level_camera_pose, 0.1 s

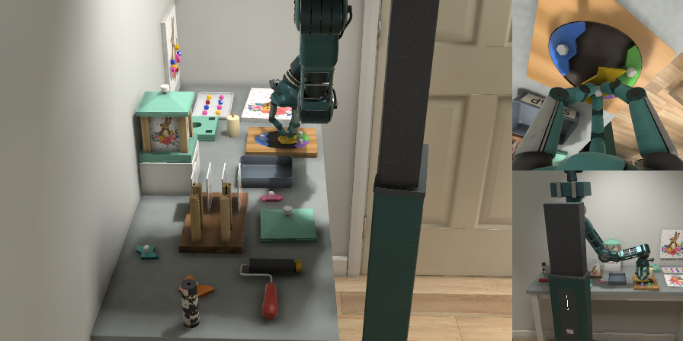R 84 916 1910, 0 100 0, 100 0 -4, 9, tips 0 -11 152, 12 7 152, -12 7 152. Base. Camera 974, -1 48 88, 100 1 0
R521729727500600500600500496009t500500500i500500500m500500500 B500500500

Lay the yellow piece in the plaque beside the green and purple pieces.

R521730728500600500600500496000t500512494i485492491m515491491
